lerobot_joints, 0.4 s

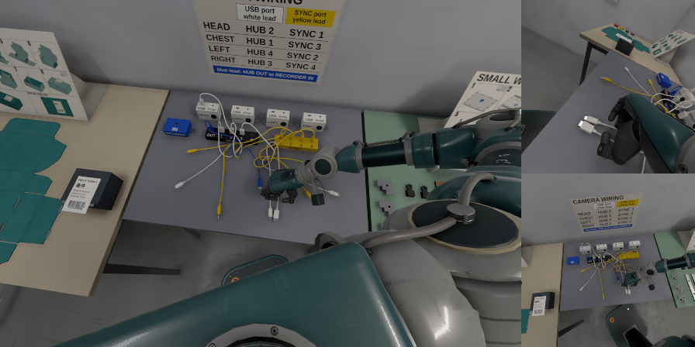R joints 44 66 -97 110 90 -21 -34, 302 -143 43, -21 12 -97, 46 89 1, 11, tips 18 28 107, 17 65 108, 6 43 75, -10 41 66, -21 39 59. Torso joints 842. Base. Head -18 65. Camera 109 -24 741, 39 -13 -91, -31 -95 0
{"j1.pos": 43.9, "j2.pos": 66.4, "j3.pos": -96.9, "j4.pos": 110.2, "j5.pos": 90.1, "j6.pos": -20.7, "j7.pos": -33.8, "grip.pos": 12, "thumb_x.pos": 17.7, "thumb_y.pos": 28.4, "thumb_z.pos": 106.8, "index_x.pos": 17.3, "index_y.pos": 65.4, "index_z.pos": 108.3, "middle_x.pos": 6.3, "middle_y.pos": 43.4, "middle_z.pos": 74.5, "ring_x.pos": -9.8, "ring_y.pos": 40.5, "ring_z.pos": 66.1, "little_x.pos": -21.3, "little_y.pos": 39.3, "little_z.pos": 59.3, "t1.pos": 842.2, "forward.pos": 0.0, "left.pos": 0.0, "turn_left.pos": 0.0, "pan.pos": -18.1, "tilt.pos": 65.4}

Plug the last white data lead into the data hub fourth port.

{"j1.pos": 42.6, "j2.pos": 65.5, "j3.pos": -96.7, "j4.pos": 108.5, "j5.pos": 92.7, "j6.pos": -20.5, "j7.pos": -36.6, "grip.pos": 11, "thumb_x.pos": 17.8, "thumb_y.pos": 27.8, "thumb_z.pos": 106.6, "index_x.pos": 17.0, "index_y.pos": 65.1, "index_z.pos": 108.2, "middle_x.pos": 6.3, "middle_y.pos": 43.6, "middle_z.pos": 73.8, "ring_x.pos": -9.8, "ring_y.pos": 40.7, "ring_z.pos": 65.4, "little_x.pos": -21.0, "little_y.pos": 38.7, "little_z.pos": 58.8, "t1.pos": 842.2, "forward.pos": -0.1, "left.pos": -0.1, "turn_left.pos": 0.0, "pan.pos": -18.1, "tilt.pos": 65.4}
